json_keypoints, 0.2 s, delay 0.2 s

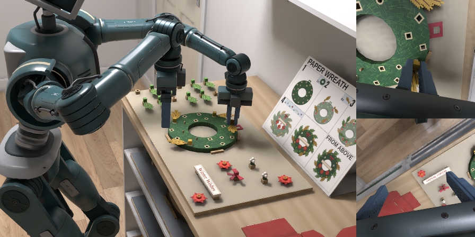R 363 -235 1149, 0 0 -100, 0 100 0, 110. L 583 123 919, -1 1 -100, 100 -5 -1, 12. Base. Camera 373 -1370 1778, 2 87 -50, 100 0 3
{"right": {"points": [363.0, -234.9, 1269.3, 363.0, -299.8, 1149.2, 363.0, -169.8, 1149.3]}, "left": {"points": [583.5, 121.8, 1039.4, 598.7, 122.3, 919.3, 566.4, 123.8, 919.5]}, "base": [0.0, 0.0, 0.000]}

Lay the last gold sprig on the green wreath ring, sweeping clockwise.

{"right": {"points": [362.9, -234.7, 1269.9, 362.9, -299.7, 1149.9, 362.9, -169.7, 1150.0]}, "left": {"points": [585.2, 92.5, 1025.8, 601.7, 92.3, 905.8, 569.8, 94.9, 905.7]}}
